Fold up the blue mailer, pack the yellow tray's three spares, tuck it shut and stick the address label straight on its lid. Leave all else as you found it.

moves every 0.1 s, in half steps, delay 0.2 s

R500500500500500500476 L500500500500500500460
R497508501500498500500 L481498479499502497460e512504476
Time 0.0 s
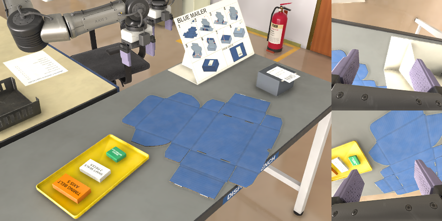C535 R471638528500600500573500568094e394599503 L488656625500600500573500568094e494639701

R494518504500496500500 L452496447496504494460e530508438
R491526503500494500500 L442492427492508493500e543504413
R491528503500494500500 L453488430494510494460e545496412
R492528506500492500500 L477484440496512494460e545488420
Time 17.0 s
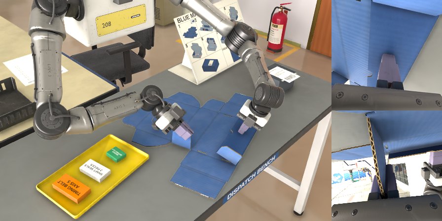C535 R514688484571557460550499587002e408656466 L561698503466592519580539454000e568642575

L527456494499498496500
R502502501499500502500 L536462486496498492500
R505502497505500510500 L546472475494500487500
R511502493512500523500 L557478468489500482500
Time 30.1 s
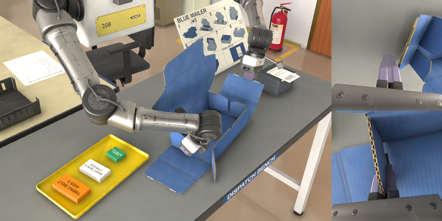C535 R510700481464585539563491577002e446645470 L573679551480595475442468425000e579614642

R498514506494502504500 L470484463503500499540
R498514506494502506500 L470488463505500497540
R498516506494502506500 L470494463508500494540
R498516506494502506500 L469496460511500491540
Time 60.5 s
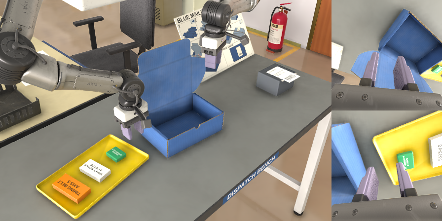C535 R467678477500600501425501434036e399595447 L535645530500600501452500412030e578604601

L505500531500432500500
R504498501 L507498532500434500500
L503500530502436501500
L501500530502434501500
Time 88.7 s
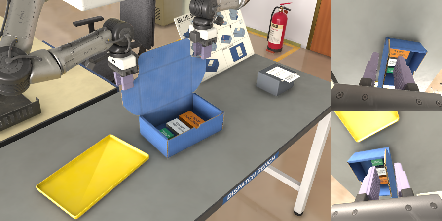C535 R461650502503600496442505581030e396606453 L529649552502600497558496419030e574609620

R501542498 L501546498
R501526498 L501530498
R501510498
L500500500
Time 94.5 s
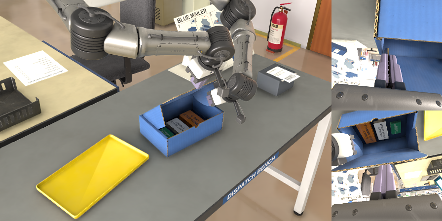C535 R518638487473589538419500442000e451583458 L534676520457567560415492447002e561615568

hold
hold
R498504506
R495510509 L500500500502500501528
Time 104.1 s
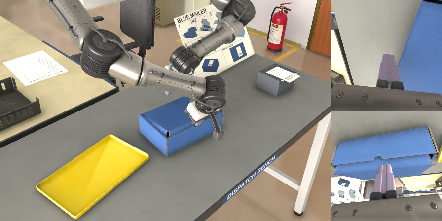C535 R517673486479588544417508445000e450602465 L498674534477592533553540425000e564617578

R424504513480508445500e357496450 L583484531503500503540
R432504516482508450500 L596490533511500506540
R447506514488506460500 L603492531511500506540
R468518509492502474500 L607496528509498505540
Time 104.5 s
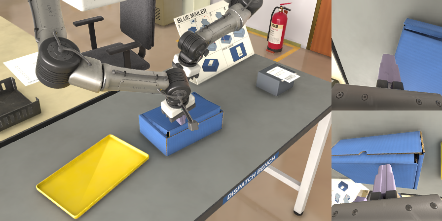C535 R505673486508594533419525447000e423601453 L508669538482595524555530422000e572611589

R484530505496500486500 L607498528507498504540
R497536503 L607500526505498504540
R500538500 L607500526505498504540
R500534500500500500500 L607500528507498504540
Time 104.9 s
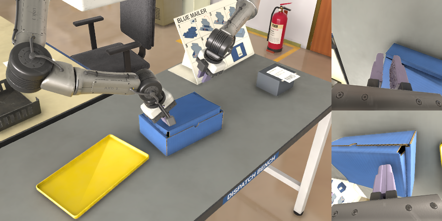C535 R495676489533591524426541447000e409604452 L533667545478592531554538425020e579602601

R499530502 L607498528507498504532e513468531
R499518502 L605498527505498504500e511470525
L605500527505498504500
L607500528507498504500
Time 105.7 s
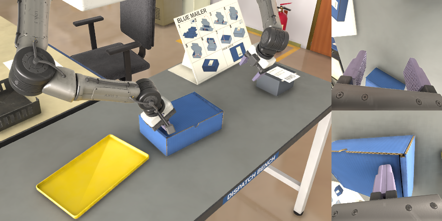C535 R495683488534591524426541447000e409607454 L575667556470588537554548430070e583592613

L605500527507498504500
L607498528507498504500
L603500525506498502500
L591500523506500502500
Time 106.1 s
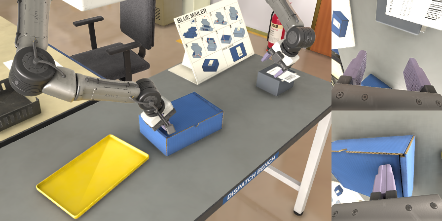C535 R495683488534591524426541447000e409607454 L600667562466585541553553434070e583592610

L578500519506500502500
L566500517504500501500
L541500511
L515502505
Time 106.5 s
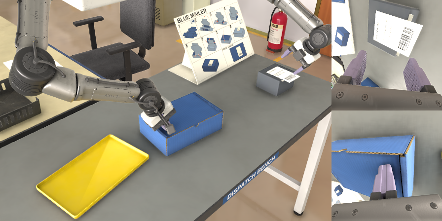C535 R495683488534591524426541447000e409607454 L619667567463582543552557436070e582594598

hold
hold
L494520504
L491542508
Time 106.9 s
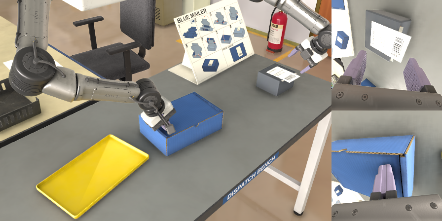C535 R495683488534591524426541447000e409607454 L625667568463582544552557437070e581595591

L488554511502502501500
L488552511
L487550513
L486546517
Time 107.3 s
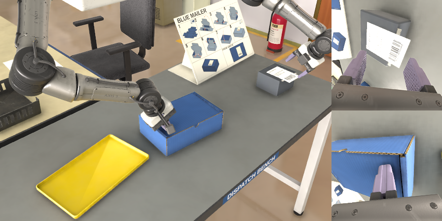C535 R495683488534591524426541447000e409607454 L624672569463582544552557437070e578599588

L486536518
L488520519
L491498514e519484546
L496482507498500499473
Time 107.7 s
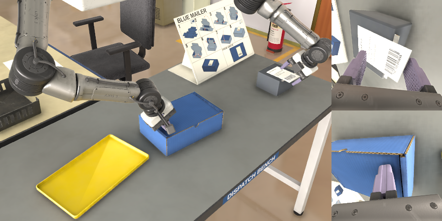C535 R495683488534591524426541447000e409607454 L620683573463582545552558437070e575605586

L502478501
L504486495500500500460
L508496488502500501460
L511504487500500500460
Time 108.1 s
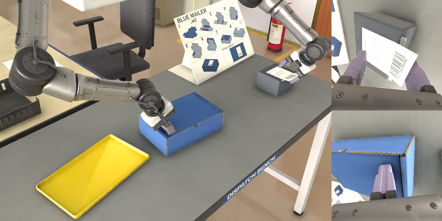C535 R495683488534591524426541447000e409607453 L619682574464582544552557436070e578601594

L507504492500500500460
L504500499500500500460
L501500503
hold
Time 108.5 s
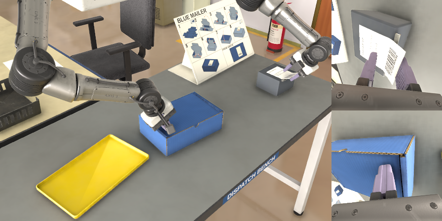C535 R495683488534591524426541447000e409607454 L621681572464582545552557436031e576603587

hold
hold
L499488504
L495474509
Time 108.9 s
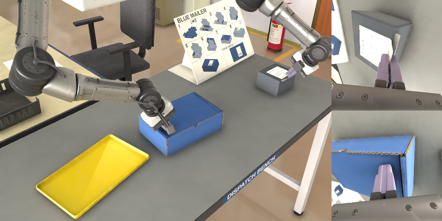C535 R495683488534591524426541447000e409607453 L621681572464582545551558437001e576603587

L491466514
L488466517
L487460515
L489450515
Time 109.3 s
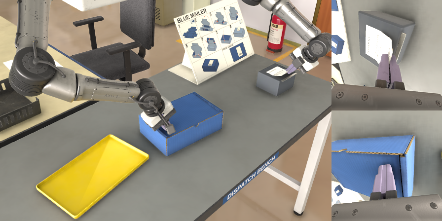C535 R495683488534591524426541447000e409607453 L620676573464582545552557437000e580599596

L488446517
L486446517
L479454508
L471464499
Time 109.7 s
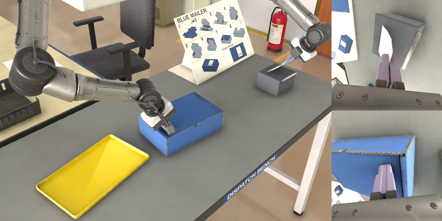C535 R495683488534591524426541447000e409607453 L618667576464582545552557436000e583592608

L455478483501500503500e503486518
L439490468503500503500e501494504
L423496452503502503500e501500492
L412498446503502503500e500506487
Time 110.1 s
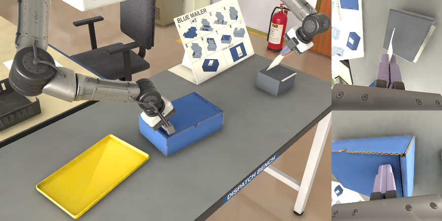C535 R495683488534591524426541447000e409607453 L613659577464582545552557436000e584587616

L406498445503502503500e500508481
L405498444505500504500
L405496442503500503500
L405498442503502503500
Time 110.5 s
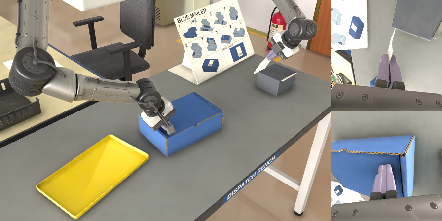C535 R495683488534591524426541447000e409607453 L594658565463580547550560437000e584588614

L405498442503502505500
L405498442503502503500
L407498443503500503500
L407498443503500503500e487518441
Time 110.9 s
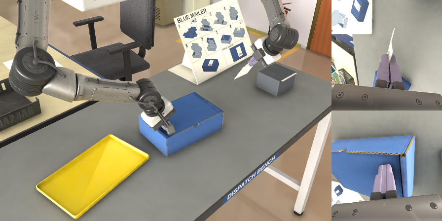C535 R495683488534591524426541447000e409607453 L573658553462578550548563438000e583592606

L406498445505502504500
L407496443
L405498442503502503500
L406496445503502503500
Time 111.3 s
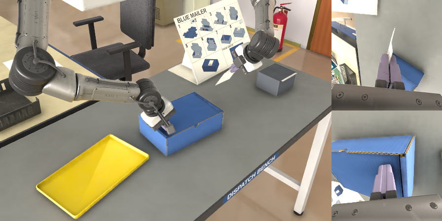C535 R495683488534591524426541447000e409607454 L556657542461576552546565439000e581596594

L406498445503502503500
L406498445503500503500e464518428
L407498443503500503500
L407496443503502503500
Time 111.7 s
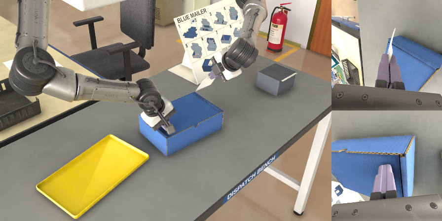C535 R495683488534591524426541447000e409607454 L534656529461574555544567440000e574602580

L405498444503502503500
L412498448503500503500
L445500468
L481500488
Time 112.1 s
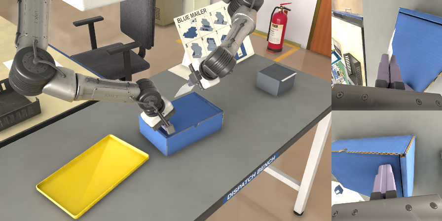C535 R495683488534591524426541447000e409607454 L517656518460572557542570442000e564606564

R499508502 L500500500500500500500
hold
L503502503
L513516511
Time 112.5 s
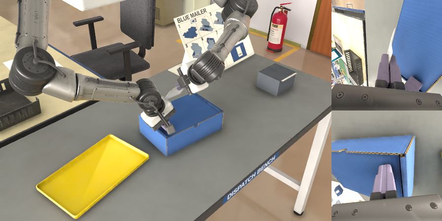C535 R495683488534591524426541447000e409607454 L507655512459571558541571443000e560607558

L521530519
L519536519
L513534511
L510532501e496504499
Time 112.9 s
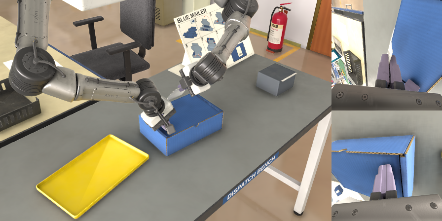C535 R495683488534591524426542447000e409607454 L509658513459571558541571443000e560608560

L508528494
L510526489
R499506502 L510526489
R498492506 L508526488
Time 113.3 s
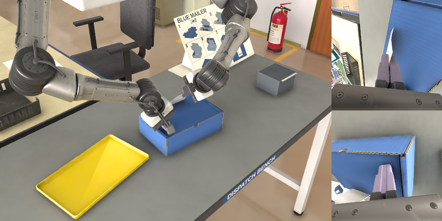C535 R495683488534591524426541447000e409607454 L512665514459570558541571443000e560610561

R499476510500502500500 L507526490
R501474521501508496500 L507526490
R504480533502518494500 L507528490
R503492562506530489500 L505528491
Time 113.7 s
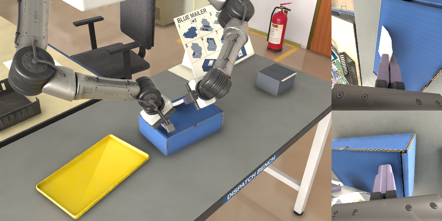C535 R495681490534591524426541448000e409606453 L514671512459570558541571443000e557611558

R506496586509542484500 L504530493
R507496597512548481500 L504530495
R507494588510546482500 L504528495
R504496554506530489500 L503516497
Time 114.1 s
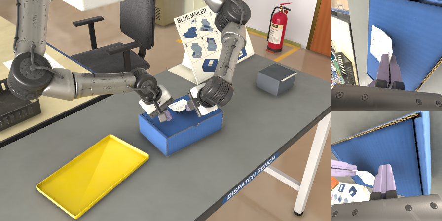C535 R496678501545587519420549465000e405614458 L515676510459570558541571443000e553613556

R502498520
R503498497501502498500
L501500498
hold
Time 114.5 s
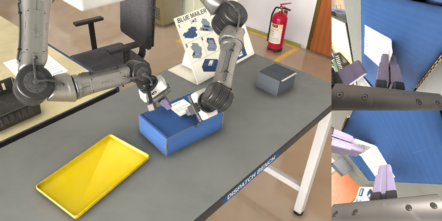C535 R497677514555582512419557486000e401626467 L515680509459570558541571443000e551615555

hold
hold
R517502514
R535504528
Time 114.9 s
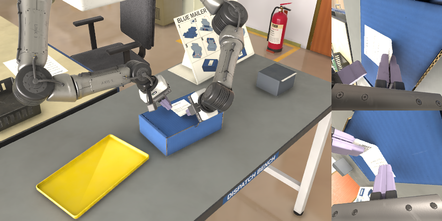C535 R497677513556582513419557486000e401626467 L515680509459571558541571442000e551615555

R543506535
R537506529
R522510517
R510516509 L500500500500500500516
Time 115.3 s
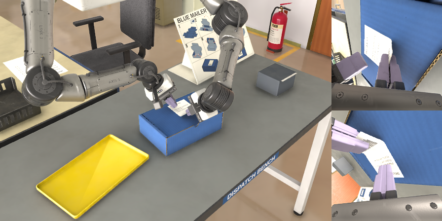C535 R503678518556582513419557486000e407628470 L515680509459571558541571443000e551615555

R501524503 L497496501
R499526502 L496490505
R500518500
L499496502
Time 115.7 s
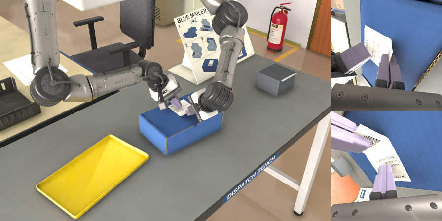C535 R506681520556582513419557486000e411631473 L515680509459571558541571443000e551615555

hold
hold
hold
hold
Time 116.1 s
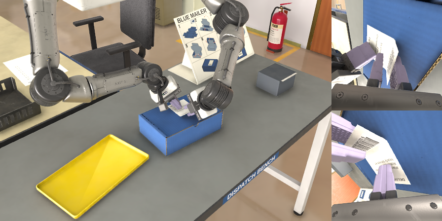C535 R506682520556582513419558486000e410631473 L515679510459571558541571442016e552614556

L503500499
L507498492
L515498480
L523498468
L527498462
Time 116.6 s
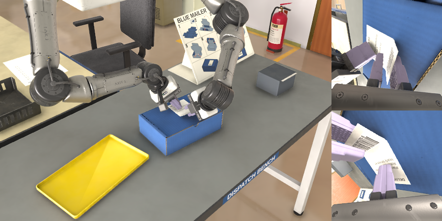C535 R506682520556582513419558486000e410631473 L515679509459571558541571443016e552614556

L529496463
L529492469
R500510500 L533484477
R500496500 L547466490498502499500
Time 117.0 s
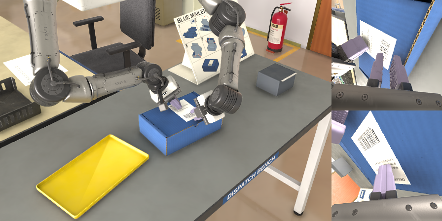C535 R506682520556582513419558486000e410631473 L521678501459570558541571443016e548612549

R501482498499500504500 L560454503496502499524e544464512
R509480492497494510500 L567456520490506497500
R516488482494486517500 L569466535483508494500
R526500471493478529500 L573474555475512492500
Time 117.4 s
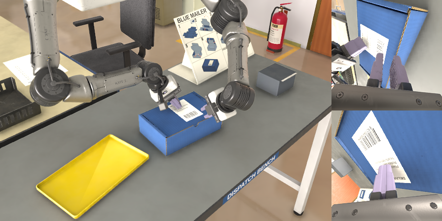C535 R506681520556582513419557486000e411630472 L528673499459571557541570442016e551607548

R530504466490474537500 L578476569471514491500
R524506472493480527500 L583476575470516490500
R511512487496490513500 L583476575467516491500
R498524499499496504500 L577478575467518491500e560460614
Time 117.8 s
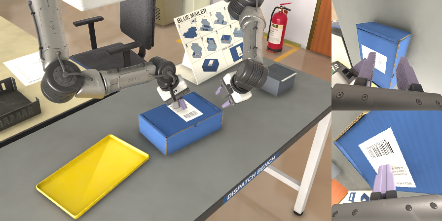C535 R510679515537592514413540471000e424622467 L545666509468582548539557428040e568601564

R497528501 L572480569471516491500e547460608
R500518500 L549486543483510494500
hold
hold
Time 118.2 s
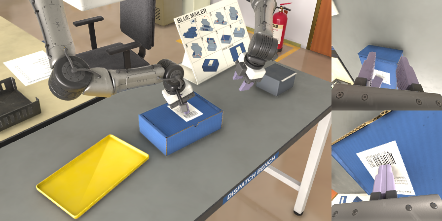C535 R511682513531594515412534466000e428620467 L562661524479593530532536412040e580594588

R501510498 L498500499
R503496499
R504482495499498504500
R517480480494490513500
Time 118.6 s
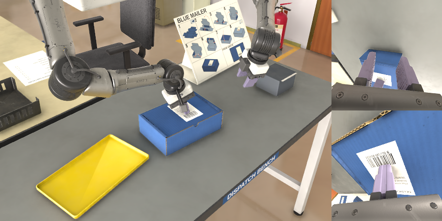C535 R511682513531594515412534466000e428621467 L564660526480594528531533411040e581593591

R528490467488480524500
R530502466488480525500
R521508473491484520500
R509522486494490511500
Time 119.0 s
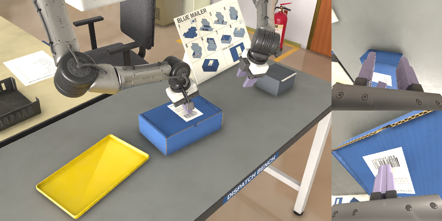C535 R514680509521597512412524459000e435616466 L564660526480594528531533411040e582593591

R502530494
R500522500
R500512500
hold
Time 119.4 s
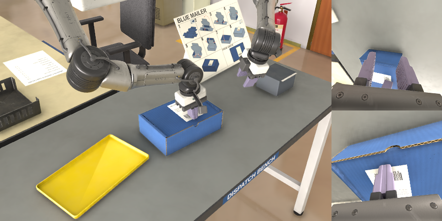C535 R517683506511599509414514451000e441614468 L564660526480594528531534411040e581593591

hold
R500490500
R500468500
R497450495
R493448489500502500540
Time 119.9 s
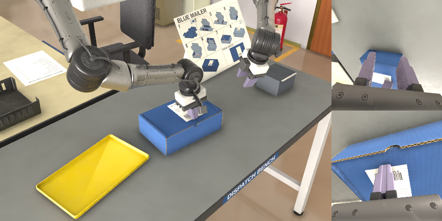C535 R517682506511599509414514451000e441614468 L564660527480594528531534411040e581593591

R481460481
R466472474500502500500
R445476457501502498500
R430474444503504499500
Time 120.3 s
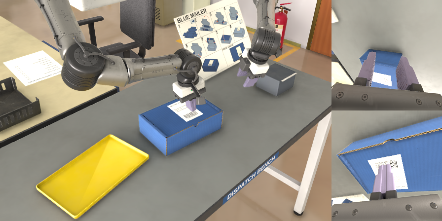C535 R515672503511599509413514452000e439609464 L564660527480594528531533411040e582593591

R423474438503504499500
R423476439503504499500
R422476441503504499500
R423474439501506498500
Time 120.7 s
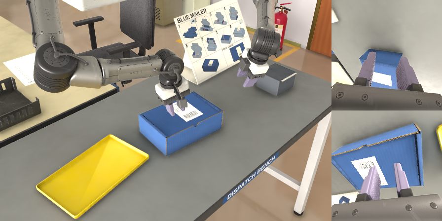C535 R500667492513599510413516454033e424605455 L564660526480594528531533411040e581593591

R423474438
R428476443502504501500
R454486466
R485496489
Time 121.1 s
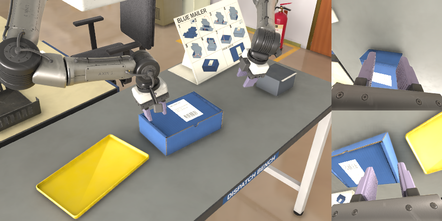C535 R484661479515598510411517457040e404599449 L564660526480594528531533411040e581593591

R502502501500500500500
hold
hold
hold
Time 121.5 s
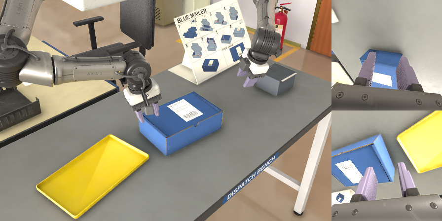C535 R480660476514598511411518458040e397596448 L564660527480594528531534411040e581593591

hold
hold
hold
hold
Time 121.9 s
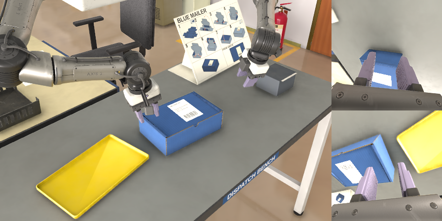C535 R480660476514598511411517458040e397596448 L564660527480594528531534411040e581593591

hold
hold
hold
hold
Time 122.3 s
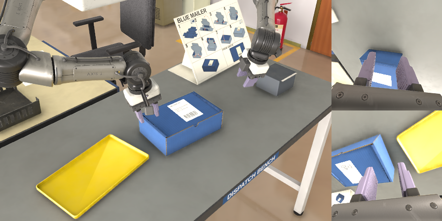C535 R480660476514598511411517458040e397596448 L564660527480594528531534411040e581593591

hold
hold
hold
hold
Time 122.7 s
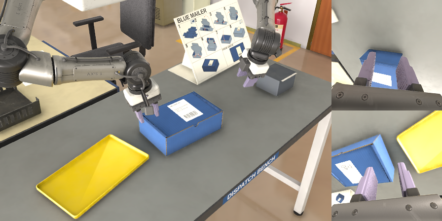C535 R480660476514598511411517458040e397596448 L564660526480594528531534411040e581593591

done
